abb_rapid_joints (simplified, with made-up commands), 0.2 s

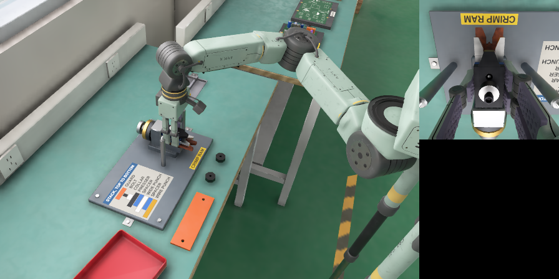R joints 44 97 -82 101 -82 96 -128, 729 60 79, 0 0 -100, -10 99 0, 33. Torso joints 614. Base. Camera 344 685 806, 28 -64 -71, -89 -46 6
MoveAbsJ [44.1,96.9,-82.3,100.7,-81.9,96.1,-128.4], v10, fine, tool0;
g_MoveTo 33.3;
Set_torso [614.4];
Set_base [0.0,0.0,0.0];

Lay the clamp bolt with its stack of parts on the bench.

MoveAbsJ [44.1,97.4,-81.8,100.6,-81.3,96.6,-128.4], v30, fine, tool0;
g_MoveTo 25.9;
